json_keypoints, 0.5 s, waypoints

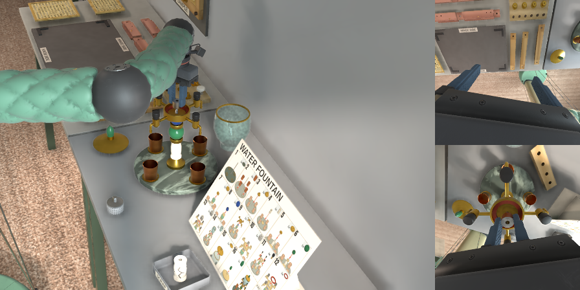R 734 78 255, 0 0 -100, 78 -63 0, 25. L 519 636 477, 0 0 -100, 0 -100 0, 110. Base. Camera 631 -1426 1185, 12 80 -58, 99 -11 5
{"right": {"points": [734.0, 78.2, 375.0, 716.2, 91.8, 255.0, 751.1, 63.8, 255.0]}, "left": {"points": [519.1, 636.2, 596.9, 518.8, 571.2, 476.9, 518.8, 701.2, 476.9]}, "base": [0.0, 0.0, 0.000]}

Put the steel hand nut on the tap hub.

{"right": {"points": [733.1, 78.3, 369.0, 725.2, 84.4, 249.0, 740.8, 71.7, 249.0]}, "left": {"points": [518.5, 636.3, 597.2, 518.3, 571.2, 477.3, 518.3, 701.2, 477.1]}}
